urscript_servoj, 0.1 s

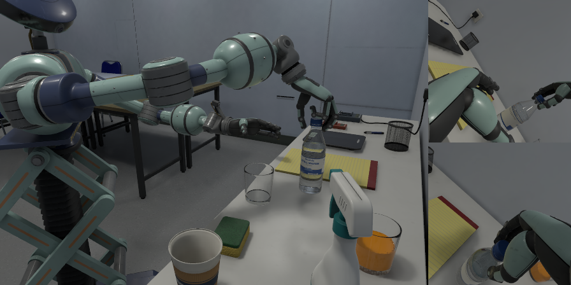R joints 101 29 -91 55 63 -79 61, 758 -304 197, 1 0 -100, 83 -56 1, 38, tips 15 19 124, 24 72 126, 6 73 125, -10 40 66. L joints 57 15 -66 76 14 -7 132, 677 -132 132, 8 -100 0, -100 -8 2, 96, tips 15 12 123, 21 -106 124, 4 -106 125, -13 -107 122. Torso joints 325. Camera 307 -1018 451, 22 91 -35, 97 -24 -2
servoj([1.7541, 0.5048, -1.5924, 0.9559, 1.0946, -1.3703, 1.0674]) # right
rq_move(153) # right
set_thumb([0.015, 0.019, 0.124]) # right
set_index([0.024, 0.072, 0.126]) # right
set_middle([0.006, 0.073, 0.125]) # right
set_ring([-0.010, 0.040, 0.066]) # right
servoj([0.9917, 0.2554, -1.1456, 1.3239, 0.2385, -0.1203, 2.3009]) # left
rq_move(0) # left
set_thumb([0.015, 0.012, 0.123]) # left
set_index([0.021, -0.106, 0.124]) # left
set_middle([0.004, -0.106, 0.125]) # left
set_ring([-0.013, -0.107, 0.122]) # left
set_torso([0.325])

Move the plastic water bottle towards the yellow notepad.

servoj([1.7545, 0.5041, -1.5927, 0.9550, 1.0949, -1.3705, 1.0670]) # right
rq_move(193) # right
set_thumb([0.015, 0.028, 0.124]) # right
set_index([0.024, 0.065, 0.126]) # right
set_middle([0.006, 0.063, 0.125]) # right
set_ring([-0.010, 0.040, 0.067]) # right
